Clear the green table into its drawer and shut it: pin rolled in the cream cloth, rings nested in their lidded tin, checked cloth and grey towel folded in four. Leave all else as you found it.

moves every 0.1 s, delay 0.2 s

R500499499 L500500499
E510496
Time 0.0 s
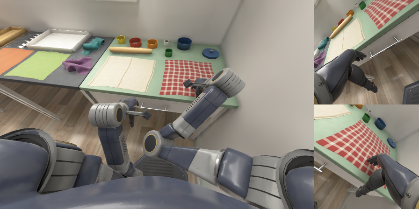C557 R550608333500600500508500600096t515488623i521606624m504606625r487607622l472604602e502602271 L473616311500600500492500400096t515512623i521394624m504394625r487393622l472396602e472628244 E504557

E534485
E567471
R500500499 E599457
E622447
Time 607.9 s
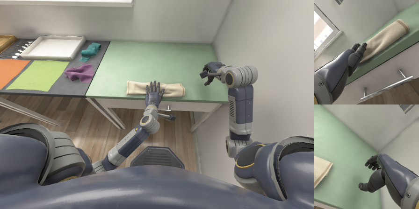C560 R568606354501597526505474596060t515509624i521584625m504584625r488584622l473587609e587619265 L500639338503586551495551414030t555396574i527355594m504346602r482354596l460377585e439630240 E503560

L500502511r500501502
L499502511l500500501
L499502511499499500500
L499502511r499502502
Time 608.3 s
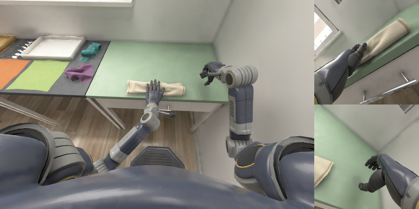C560 R568606354501597526505474596060t515509624i521584625m504584625r488584622l473587609e587619265 L500639343503586551495551414030t555396574i526356596m504346602r483355597l460376583e442630242 E503560

L499503511t501501501l500503503
L499503511t500501502
L499503511t501501502r500499499l500503503
L499503511t501501503
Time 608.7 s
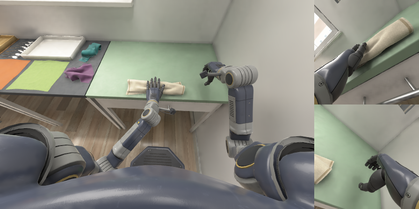C560 R567606354501597526505474596060t515509624i521584625m504584625r488584622l473587609e587619265 L500639347503586551495551414029t556396573i526356596m504346602r482356599l460376584e444631244 E503560

L498504511t499501503
L498504511
L498504511t498501504l499501502
L498504512t498502504l499500501
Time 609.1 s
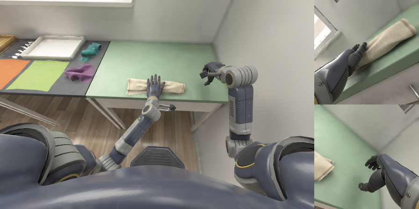C560 R567606354501597526505474596060t515509624i521584625m504584625r488584622l473587609e587619265 L501638352503586551495552414029t557396572i526356596m504346602r482355598l461378586e447631247 E503560

L498504512t499502504l500499499
L498504511t497501504
L497504511t498502505
L497504511t498502505l500500499
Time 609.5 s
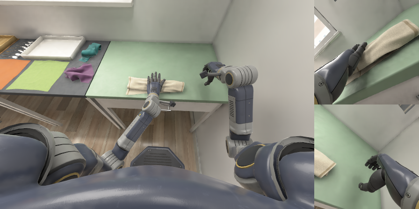C560 R567606354501597526505474596060t515509624i521584625m504584625r488584622l473587609e587619265 L501638358504586551495551414029t557396573i526356596m504346602r482355598l460378587e450631251 E503560

L498504511l500501500
L498505511l500501500
L497505511t497502504l499497496
L497505509
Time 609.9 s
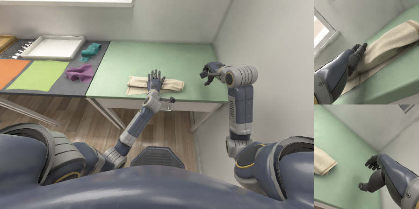C560 R567606354501597526505474596060t515509624i521584625m504584625r488584622l473587609e587619265 L501637363504586551495551414030t556397575i526356596m504346602r482355598l461381590e453631255 E503560

Lt498501503
Lt499501501
Lt499500501
Lt500500501
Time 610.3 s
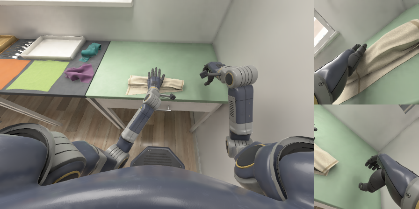C560 R567606354501597526505474596060t515509624i521584625m504584625r488584622l473587609e587619265 L501637366503586551496551414030t555397576i526356596m504346602r482355598l460380589e454630256 E503560

Lt501501501
hold
hold
Lt498500501
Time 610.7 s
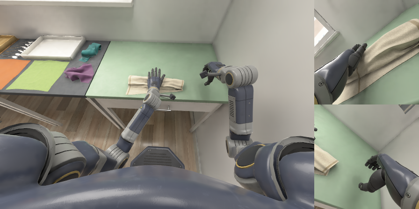C560 R567606354501597526505474596060t515509624i521584625m504584625r488584622l473587609e587619265 L501637366503586551496551414030t556397575i526356596m504346602r482355598l460380588e454630256 E503560

Lt498500501
L498504502t500501501
L499503507t502501501
L499503510t503501501
